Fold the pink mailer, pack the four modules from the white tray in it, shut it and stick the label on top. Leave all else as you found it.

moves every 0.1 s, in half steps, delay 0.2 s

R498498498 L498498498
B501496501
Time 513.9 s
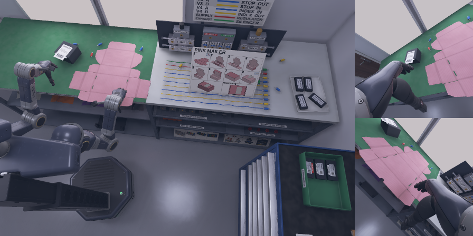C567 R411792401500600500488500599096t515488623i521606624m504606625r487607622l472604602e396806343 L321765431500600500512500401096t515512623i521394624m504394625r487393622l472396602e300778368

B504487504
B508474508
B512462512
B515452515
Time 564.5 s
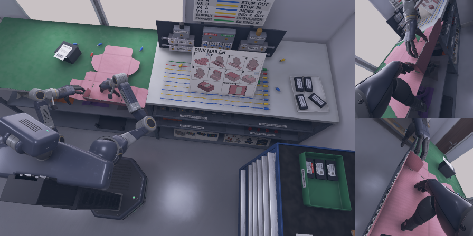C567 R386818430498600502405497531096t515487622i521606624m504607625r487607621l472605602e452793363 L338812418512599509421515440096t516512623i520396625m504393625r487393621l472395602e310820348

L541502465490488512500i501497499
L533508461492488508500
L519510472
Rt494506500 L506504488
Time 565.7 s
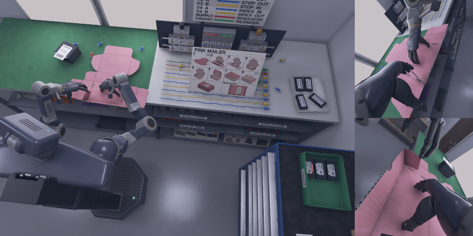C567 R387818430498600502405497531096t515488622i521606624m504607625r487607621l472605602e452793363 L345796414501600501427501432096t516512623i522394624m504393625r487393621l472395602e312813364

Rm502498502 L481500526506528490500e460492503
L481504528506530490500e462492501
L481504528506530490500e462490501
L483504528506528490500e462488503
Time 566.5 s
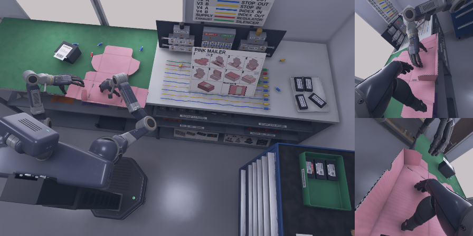C567 R386818430498600502405497531096t515487622i521606624m504606625r487607621l472605602e452793363 L338793425513599505409514462096t516512623i521394624m504393625r487393621l472395602e294806370

hold
Rt496506501
hold
Rt497506501
Rm501498502
hold
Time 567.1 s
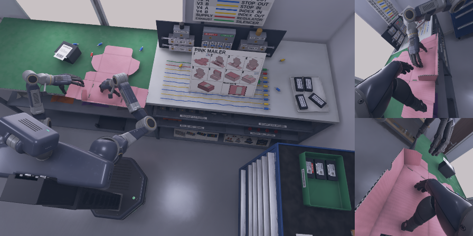C567 R387818430498600502405497531096t515488622i521606624m504607625r487607621l472605602e452793363 L338793425513599505409514462096t516512623i521394624m504393625r487393621l472395602e294806370

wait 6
Rt497506501
hold
Rt498506501m501498501
hold
hold
hold
hold
Rm501497502
hold
hold
hold
hold
Rm501497503
hold
R498520496496498496500
R498488498496502494500
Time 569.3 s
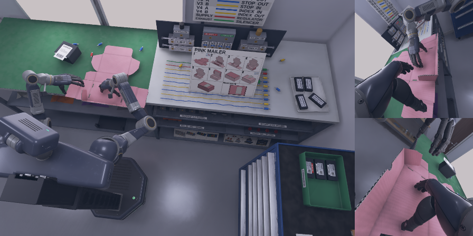C567 R386818430498600502405498530096t515488622i521606624m504607625r487607621l472605602e452793363 L338793425513599505409514462096t516512623i521394624m504393625r487393621l472395602e294806370

R500454500496504494500t498506501i500498501m501495502r500499500l500499501
R506424506498502498500t501500501m501496500
R516416508500500502500t502501502i500493502m500495498r500493500l501495503 L500498494502500500500
R528422515502494508500i500494501m499497498
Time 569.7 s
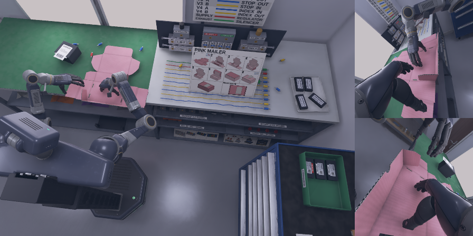C567 R387814431499600501405499532096t513493623i521606624m505604627r487607621l471605602e452791365 L338794425513599505409514462096t516512623i521394624m504393625r487393621l472395602e294806370

R539436525504490510500t501507501i500493501m499499499r500494500l500496502 L514500500500504502500
R551456535506488508500t500505500i500496500m499496500r500494500l500496502 L552502513498516506500
R561476541508488506500t500509500i500491500m500490500r500489500l500492504e512468510 L586504522498528510500
R567490545508490506500t500505500i500491500m500489500r500494500e512470508 L602504524498532512500
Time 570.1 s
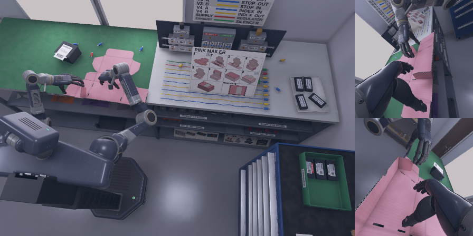C567 R392798435495600502404494528089t515495625i521599626m504600626r487600621l472600605e453783370 L338793425513599505408514463096t516512623i521394624m504393625r487393621l472395602e294806370

R567498545508490506500t500508500i500490500m500489500r500491500l500491503 L602504522498532512500
R561504541510490506500t500501500i500501500m500500499r500496500l500496501 L596506520498532512500
R549514533510492504500t500511500i500497500m500499499r500494500l500496501 L584516518498530510500
R528534523t500502500i500497500m500495500r500496500l500496500 L556540513500518504500
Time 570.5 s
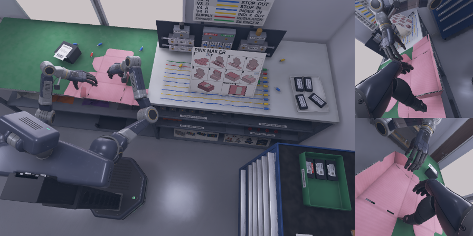C567 R406795445490599507403488520070t515503625i521588626m504589626r487591621l472591608e455777371 L359794430505600501401505484096t516512623i521394624m504393625r487393621l472395602e302797381

R512550514t500508499i500491499m500495500r500495500l500495500 L528562505502508502500
R502558508500500498500t500502499i500497499m500495500r500495500l500496500 L508576500
R500552504t500503500i500496500m500496500 L502578498
R500532500t500505500i500497500m500497500 L498570498
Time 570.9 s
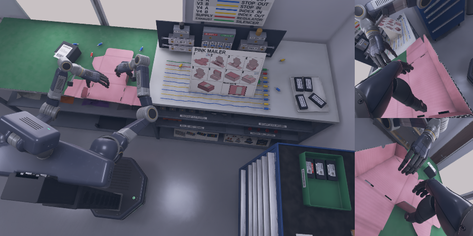C567 R413801451487599511402486515060t515509625i521584626m504584625r487584621l472585609e454777372 L372803433499600500400499499096t516512623i521394624m504393625r487393621l472395602e309793385

Rt500500501i500499500m500499500 L498558498
Rt500501500m500499500 L498546498
R498498498t500499500i500501500 L498536496
L498534496m499501502
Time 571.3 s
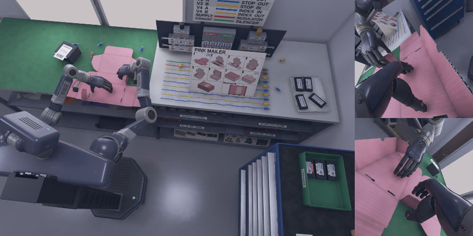C567 R413809452488599511402486515051t515514624i521580625m504581625r487581621l472583609e453779372 L372817434500600500400500499096t516512623i521394624m504393625r487393621l472395602e309800379

hold
L496534498
Lt500498501m500501503
Lm499501503
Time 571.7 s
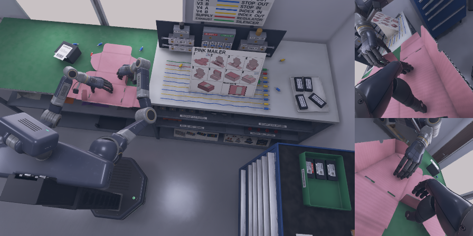C567 R413809451488599511402486515052t515513625i521581625m504580625r487581621l472583609e453779372 L373818433503600502400503499096t515514622i521394624m504393624r487393621l472395602e309801378

hold
R500500504 Lt500497501
hold
Lm499501503
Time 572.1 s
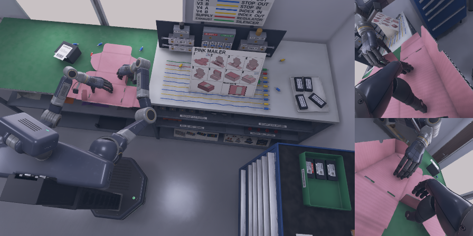C567 R413809451488599511402486515052t515513624i521581625m504580625r487581621l472583609e453779372 L372818434503600502400503499096t515513623i521394624m505394624r487393621l472395602e309801378

hold
Lm498501503
R500502502t500502500i500498500m500498500r500498500l500499500 L498534498494500508500t499497501
Rt500505500i500495500m500495500r500495500l500495500
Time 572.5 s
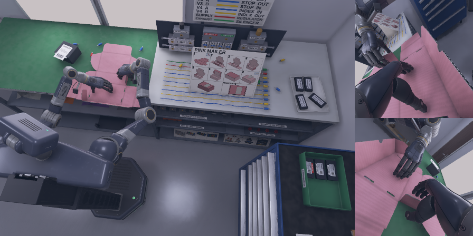C567 R413808451488599511402486515052t515513624i521581625m504580625r487581621l472583609e452779372 L372818434504600502400504499096t515513623i521394624m505393625r487393621l472395602e308801378

hold
Rt500505500i500495500m500495500r500495500l500495500
Rt500504500i500495500m500495500r500495500l500495500
Rt500504500m500495500l500495500 Lt499496501
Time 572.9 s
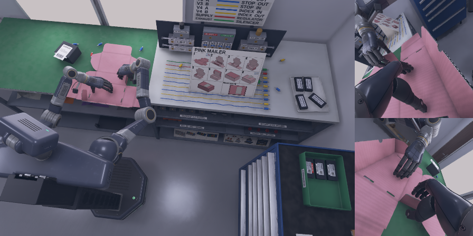C567 R413809452488599511402486515044t515518625i521576625m504576625r487576621l472578609e452779372 L372818434504600502400504500096t515513623i521394624m505394626r487393621l472395602e309801378

Rt500504500i500496500m500495500r500496500l500495500
Rt500504500i500496500m500495500r500496500l500495500
Rt500505500i500496500m500495500r500496500l500495500 Lm497500501
Rt500505500i500496500m500495500r500496500l501495500
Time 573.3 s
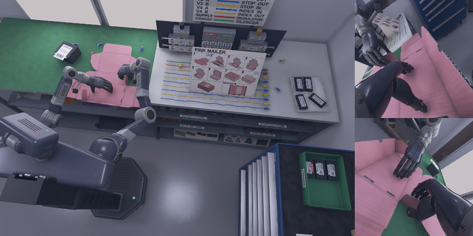C567 R413809452488599511402486515033t515522625i521571625m504570625r487571621l472573609e452779372 L372818434504600502400504499096t515513623i521394624m505394626r487393621l472395602e309801378

Rt500505500i500496500m500495500r500496500l501495500
Rt500505500i500496500m500495500r500496500l500495500 Lt499495501
Rt500505500i500496500m500495500r500496500l500495500
Rt500505500i500496500m500495500r500496500l500495500 Lt499494501
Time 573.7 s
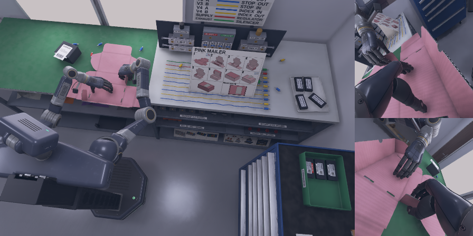C567 R413809452488599511402486515022t515528625i521566625m504564625r488566621l473566609e452779372 L372818433504600502400504500096t515513623i521394624m504394625r487393621l472395602e309801378

Rt500505500i500496500m500495500r500496500l500495500
Rt500505500i500495500m500495500r500496500l500495500 Lt499493502
Rt500505500i500495500m500495500r500496500l500495500 L498536498t499492502
Rt500505500i500495500m500495500r500496500l500494500 Lt499494501
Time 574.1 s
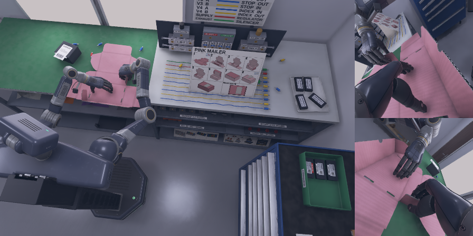C567 R413809452488599511402486515011t515533625i521561625m504557625r488561621l472560609e452779372 L372818433503600502400503500096t515513622i521394624m504393625r487393621l472395602e309801378

Rt500505500i500495500m500495500r500496500l500495500 Lt499495501m497501502
Ri500495500m500499500r500496500
Rt500501499i500495500r500496500
R500500494510500498500t500505498i500499499m500497498r500492500l500496500 Lm498502502
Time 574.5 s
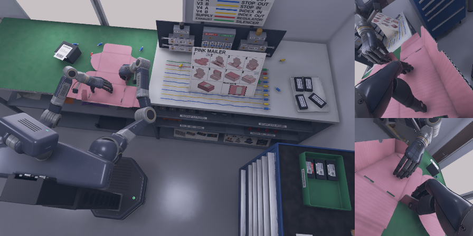C567 R413808452488599511402486515002t515537625i521555625m504553626r487557621l472554609e452779372 L372818433503600502400503500096t515513622i521394624m504393625r487393621l472395602e309801378

R498498482524500496500t500509497i500498498m500495498
R495496472532500495500t501514496i500497498m500495498r500498499e533552445
R495496470532500495500t502515495i500496498r501497499e529550443 Lm497503502
R495500470532500495500i500497499e519552444
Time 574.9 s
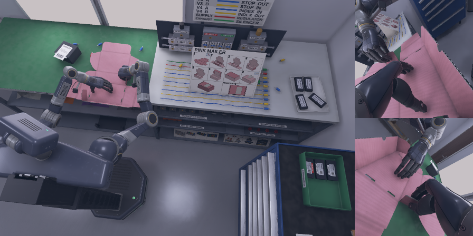C567 R413808450490597523402487514000t514537625i521552624m504552626r487552623l472550610e455783368 L372818434503600502400503500096t515513622i521394624m504393625r487393621l472395602e309801378

R493504470532500495500r501497499e509554442
R495508470532500495500r501496498e503554438
R495512470532500495500e497554436
R495516470532500495500t503514496 Lm498503502
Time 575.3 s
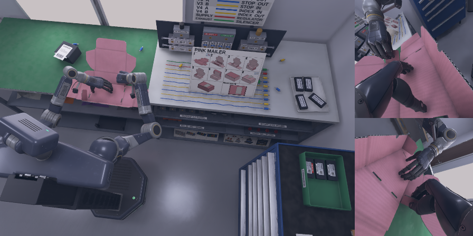C567 R411807444494588547401488510000t514539625i521552624m504553626r487553622l472549609e459794356 L372818433503600502400503500096t515513622i521394624m504393625r487393621l472395602e309801378

R497518470530500495500
R500514484
R502504504494500500500t504513496r500497499
R502500512488500502500t502506498i500499499m500498499r500499499 Lm498504503
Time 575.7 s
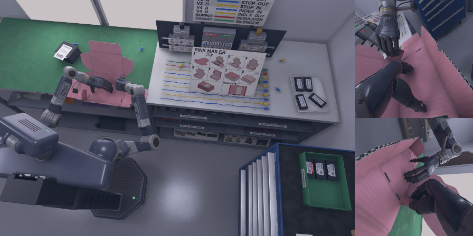C567 R410808438497574567401489507000t513538625i521552624m504553626r488553622l472549609e457806342 L372818433503600502400503500096t515513622i521394624m504393625r487393621l472395602e309801378

Rt500499500i500501500m500501500r500501500
Rt500498500i500502500m500502500r500502500l500502500
Rt500497500i500503500m500503500r500503500l500504500 Lm498504502
Rt500496500i500504500m500504500r500504500l499505500
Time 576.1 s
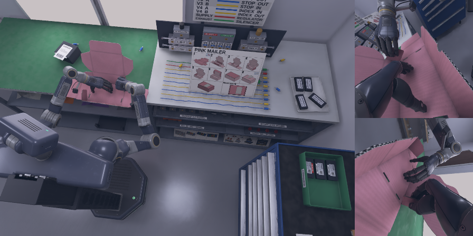C567 R411808439496577563401489508001t513537625i521553624m504553626r487554622l472549609e457805344 L372818433503600502400503500096t515513622i521394624m504393625r487393621l472395602e309801378

Rt501492500i500510501m500510500r501508499l499515501
Rt501485499i500519501m500513499r501513499l501523500 Lm498504502
Rt502483499i500521501m500515499r500516500l501522500 Lm498505502
Ri500514501m500515500
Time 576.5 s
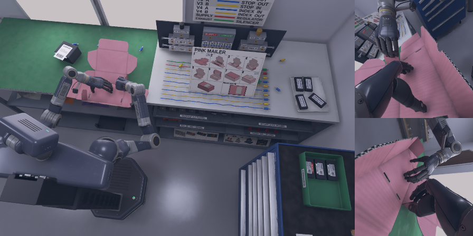C567 R411808439496578563401489508014t513531625i521560625m504561626r488560622l471560610e457805344 L372818433503600502400503500096t515513622i521394624m504393625r487393621l472395602e309801378

Ri500506500r499510500l501508499
Rr500506500
hold
hold
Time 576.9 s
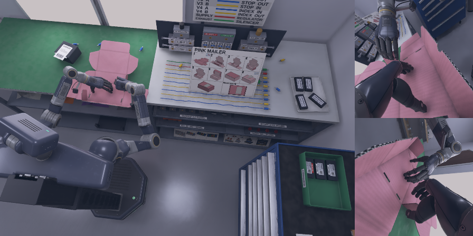C567 R411808439496578563401489508046t515516624i521577625m504577625r487576622l472579609e457805344 L372818433503600502400503500096t515513622i521394624m504393625r487393621l472395602e309801378

R500500502t500499500i500501500m500501500r500501500l500501500 Lm498505503
R498480488t500498500i500502500m500502500r500502500l500501500
R495452468t500499500m500501500r500501500
R497442460496500500500t500497500i500504500m500503500r500503500l500503500
R499450466490502500500t500499500i500502500m500501500r500501500l500502500 Lm498506503
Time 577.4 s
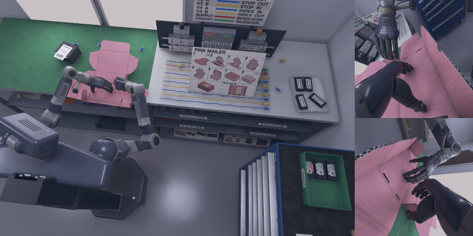C567 R410807438496578563401489508048t515515624i521578625m504578625r488579622l473581609e458805344 L372818433503600502400503500096t515513622i521394624m504393625r487393621l472395602e309801378

R504464478482506502500t500494500i500506500m500506500r500506500l500506500
R508476488472508505500t500499500i500501500m500501500r500501500l500502500
R510486494468508505500t500492500i500507500m500507500r500507500l500506500
R512490496466508505500t500499500i500501500m500501500r500501500l500502500e517462530 L498536498
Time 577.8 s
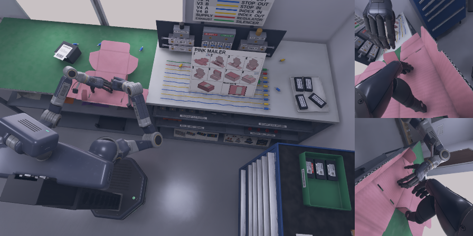C567 R410796431497582558401489511053t515513624i521581625m504581625r488582622l473584609e461801345 L372818433503600502400503500096t515513622i521394624m504393625r487393621l472395602e309801378

R512490498466510505500t500491500i500508500m500508500r500509500l500504499e515462528 Lm499506502
R512488498466510505500t500499500i500501500m500501500r500501500l500499500e511464528
R512488496468510505500t500491500i500509500m500509500r500509500l500507498
R512490496468510505500t500499500i500501500m501501500r500501500l499505498
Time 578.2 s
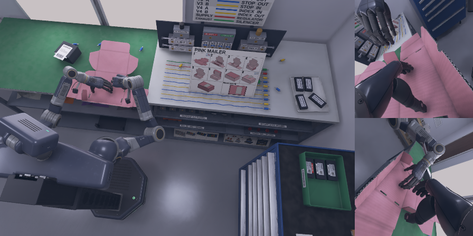C567 R413793428497593536403489520064t515508624i521586625m504586626r488587622l473587610e464793352 L372818433503600502400504500096t515513622i521394624m504393625r487393621l472395602e309801378

R512490496466510505500t500491500i500509500m501509500r500509500l499512495
R512490496466508507500t500493500m500507500
R508494498478506504500
hold
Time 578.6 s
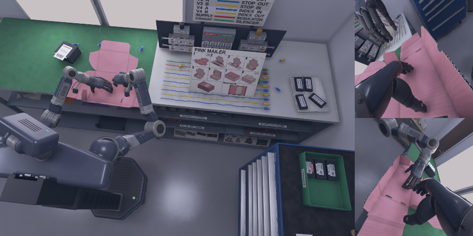C567 R415791426495599513405492530076t515502624i521593626m504592626r487593622l473590609e465786357 L372818433503600502400503500096t515513622i521394624m504393625r487393621l472395602e309801378

R502502502498500500500
hold
hold
Lm498507503
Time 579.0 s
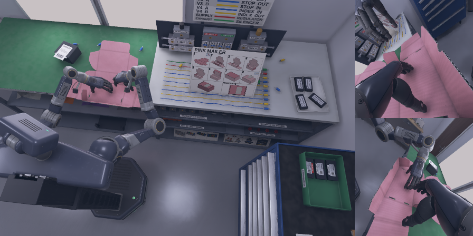C567 R416790425493600503406493533089t515495624i521598625m504599626r487598622l473595607e465784359 L372818433503600502400503500096t515513622i521394624m504393625r487393621l472395602e309801378

hold
hold
R500504502
hold
hold
hold
hold
Lm499507503
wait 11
Lm499508502
hold
hold
hold
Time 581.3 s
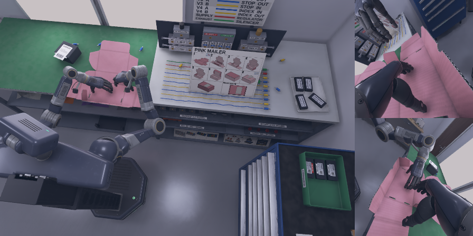C567 R416790425493600503406493533089t515495624i521598625m504599626r487598622l473595607e465784359 L372818433503600502400503500096t515513622i521394624m504393625r487393621l472395602e309801378

hold
hold
hold
Lm498508503
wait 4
R503518464502512502500t500499500i500502500m500502500r500502500l499505498
R509532426504524506500t500497500i500503500m500503500r500504500l499506497
R510536408506528510500i500503500e504584396
R508536410506528510500t500497500i500503500m500503500r500504500l500504498e490580392
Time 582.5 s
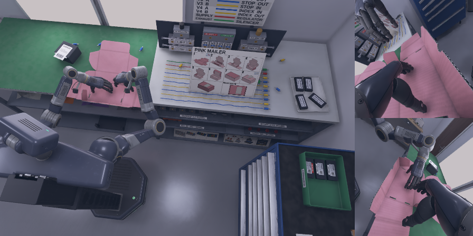C567 R416791422493600503407492536089t515495624i521599625m504599626r487599622l473596606e466787356 L372818433503600502400503500096t515513622i521394624m504393625r487393621l472395602e309801378

R506538412504526508500
R506538412504526508500t500498499i500502499m500503499r500503500l500504498
R506536410504526508500m500502500 Lm499508504
R506536412502526508500t501497499i500504499m500503500r500503500l500502499
